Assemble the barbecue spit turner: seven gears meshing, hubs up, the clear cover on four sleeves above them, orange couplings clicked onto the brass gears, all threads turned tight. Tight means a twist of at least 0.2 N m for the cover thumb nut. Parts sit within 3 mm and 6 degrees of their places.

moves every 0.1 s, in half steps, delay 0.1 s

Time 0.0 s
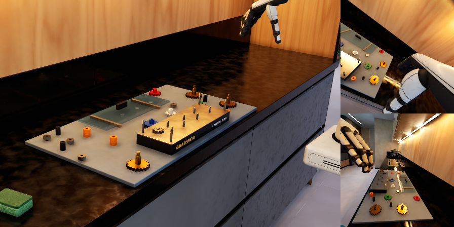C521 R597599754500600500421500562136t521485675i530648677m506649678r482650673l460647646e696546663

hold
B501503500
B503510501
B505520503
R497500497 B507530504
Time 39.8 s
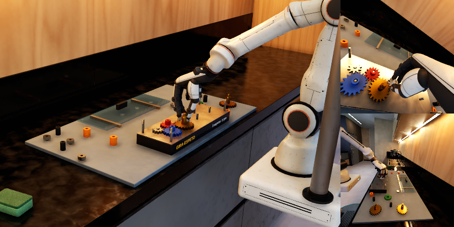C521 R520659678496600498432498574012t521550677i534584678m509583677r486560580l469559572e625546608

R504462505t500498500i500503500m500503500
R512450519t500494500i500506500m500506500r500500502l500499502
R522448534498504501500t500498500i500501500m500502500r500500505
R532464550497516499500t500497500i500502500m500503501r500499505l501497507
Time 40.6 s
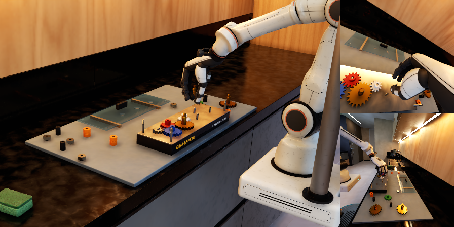C521 R532648695496600497449500586023t521544677i534589678m509589678r486557590l469556580e624546605

R570502610502540495500r500500503
R574502613502542495500
R574502613504542494500
R574502613504540494500
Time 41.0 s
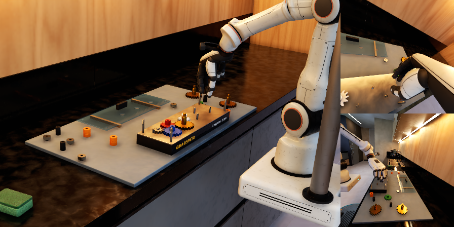C521 R547648719497600497477502597024t521544677i534589678m509589678r486557593l470556585e615545612

R570502610504540494500
R573502611505542496500
R570504608505540496500
R562514594504534494500
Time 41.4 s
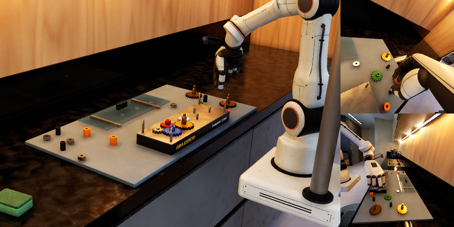C521 R562649743498600498507502600024t521544677i534589678m509589678r486557594l470556585e608545626

R546524570504526494500
R527532541505516496500
R510536515
R503524501
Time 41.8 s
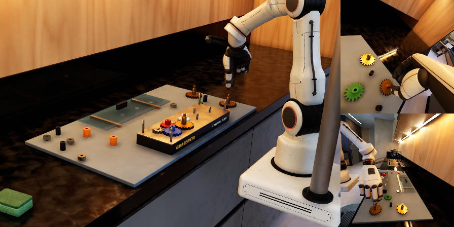C521 R570654756500600499523501597024t521544677i534589678m509589678r486557594l470556585e604547636

hold
hold
R502500499
R502502499
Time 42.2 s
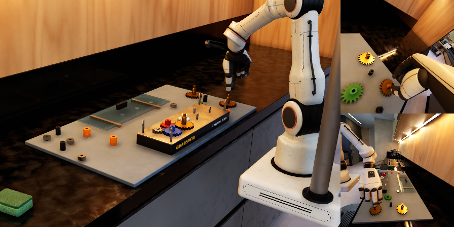C521 R570656756500600500523500597024t521544677i534589678m509589678r486557594l470556585e604547636

R502514499
R504526499502502499500
R503536497
R501538497
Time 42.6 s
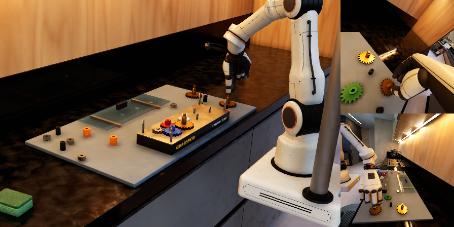C521 R571660756501600501524499597024t521544677i534589678m509589678r486557594l470556585e603548638

R500536500
R500530500
R501518497
hold
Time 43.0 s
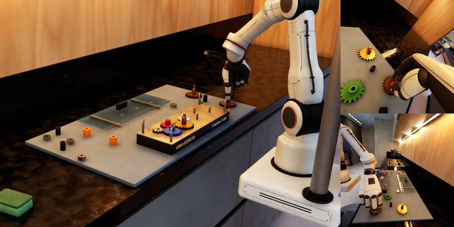C521 R571668756501600501524499597024t521544677i534589678m509589678r486557594l470556585e602549641

hold
Rt500503500i500496500m500497500
Rt500506500i500494500m500494500
Ri500494500
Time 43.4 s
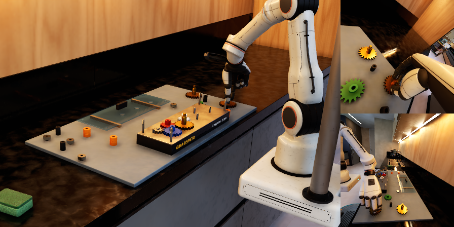C521 R571668756501600501524499597021t521545677i534588678m509588678r486557594l470556585e602549641

Rt500505500i500494500m500494500
Rt500505500i500494500m500494500
Rt500500499i500494500m500494500
Rt500502499i500498499m500498499
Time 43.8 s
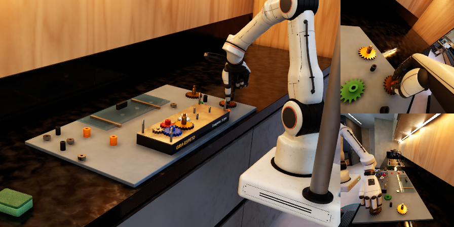C521 R571668756501600501524499597010t521550677i534581679m509581679r486557594l470556585e602549641

Rt501509497i499497498m499496497r500500499l500500498
Rt501516495i498495497m499494496r500500496l500500496
Rt502520494i498492497m499492496l501500496
Rr500500496l501501496
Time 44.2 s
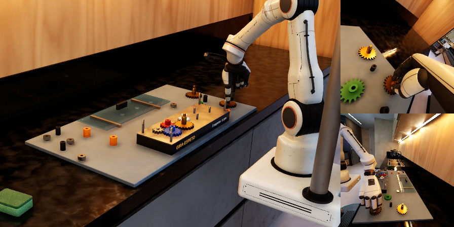C521 R571668756501600501524499597007t521551676i534580678m509580678r486557591l470556582e602549641

Rr500500496l501501496
Rt502517495r500500496
Rr500501496l500501497
Ri498491497r500501496l500501497
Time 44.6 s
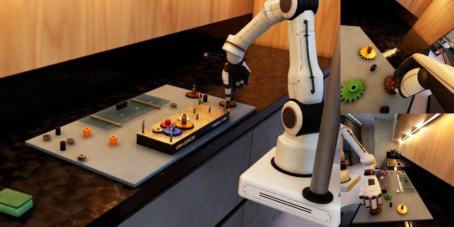C521 R571668756501600501524499597006t521552676i534580678m508580678r486557586l470557578e602549641

R500496500
R500480500r499501496l500501497
R499460496
R495432487
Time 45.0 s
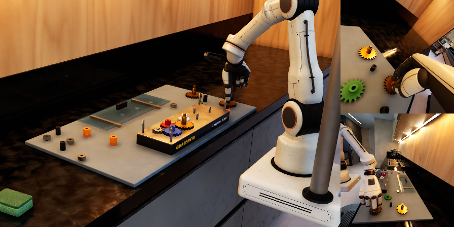C521 R571666756501600501524499597006t522552676i534580678m508580678r486558582l469558574e602548640

R487414471500498500500r500502498l500501498
R471418441500490500500
R455438410498484501500
R445462391498482501500
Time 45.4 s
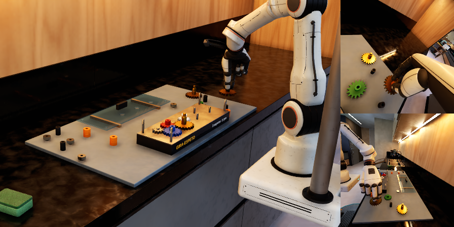C521 R566651747501600502519498598006t522552676i534580678m508580678r486560580l469559572e608545625

R441478386498480501500
R440488384498480501500
R437488383496480500500
R439488386496482500500
